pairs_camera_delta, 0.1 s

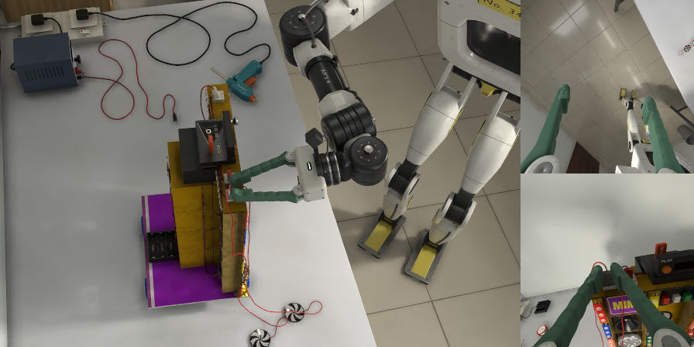R -43 27 1228, -98 20 3, -15 -83 53, 12. L 759 116 1006, -8 57 82, -85 -47 25, 124. Camera 1580, 5 -54 -84

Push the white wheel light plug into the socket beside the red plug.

R: position x=+0 y=+1 z=+1 rotation rx=+0.3 ry=+0.0 rz=+0.0 grip=+10 | L: position x=+0 y=+0 z=+0
